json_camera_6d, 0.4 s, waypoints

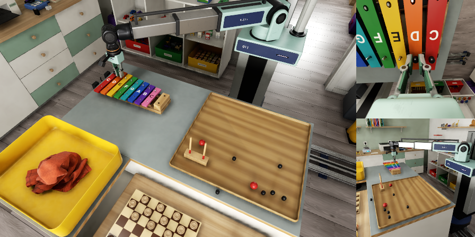R -315 -242 1186, 1 65 76, -88 -36 31, 13. Camera 812, 0 -65 -76
{"arm": {"position": [-0.315, -0.242, 1.186], "rotation": [-0.476, 0.670, -0.569, -0.879, -0.358, 0.314], "gripper": 0.013}}

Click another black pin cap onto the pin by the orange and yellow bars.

{"arm": {"position": [-0.316, -0.244, 1.185], "rotation": [-0.477, 0.671, -0.567, -0.879, -0.360, 0.313], "gripper": 0.024}}
